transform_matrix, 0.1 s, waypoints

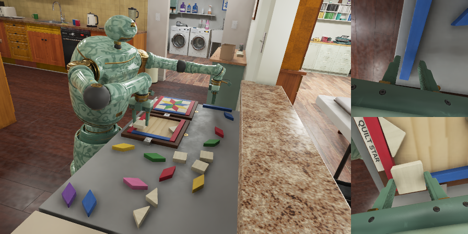R 402 -126 69, -1 -1 -100, 98 18 -1, 57. L 617 437 53, 0 -1 -100, 19 -98 1, 36. Base. Camera 962 -982 592, -36 83 -43, 90 43 8
right matrix: -0.185 0.983 -0.007 0.402 0.983 0.185 -0.010 -0.126 -0.009 -0.009 -1.000 0.069; gripper: 0.057
left matrix: 0.981 0.193 0.001 0.617 0.193 -0.981 -0.007 0.437 -0.001 0.007 -1.000 0.053; gripper: 0.036
base: 0.000 0.000 0.000

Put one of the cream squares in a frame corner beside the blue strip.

right matrix: -0.184 0.983 -0.009 0.400 0.983 0.184 -0.003 -0.119 -0.002 -0.009 -1.000 0.056; gripper: 0.047
left matrix: 0.982 0.188 0.000 0.617 0.188 -0.982 -0.007 0.436 -0.001 0.007 -1.000 0.051
